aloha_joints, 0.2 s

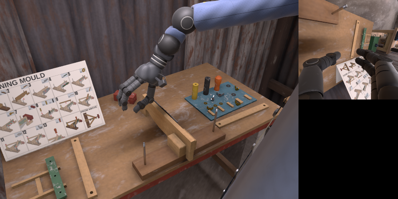R joints 81 54 -94 111 -47 9 61, 718 -115 1020, 6 63 -78, 5 78 63, 44, tips 0 -34 177, 15 33 178, -15 33 178. Torso joints 832. Base. Camera 58 247 1593, 67 -45 -59, -58 -82 -3
[1.412, 0.936, -1.645, 1.942, -0.815, 0.154, 1.070, 0.29, 0.000, -0.034, 0.177, 0.015, 0.033, 0.178, -0.015, 0.033, 0.178, 0.832, 0.000, 0.000, 0.000]

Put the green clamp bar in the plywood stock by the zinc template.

[1.462, 0.795, -1.661, 1.939, -0.928, 0.053, 1.200, 0.29, 0.000, -0.034, 0.177, 0.015, 0.033, 0.178, -0.015, 0.033, 0.178, 0.832, 0.000, 0.000, 0.000]
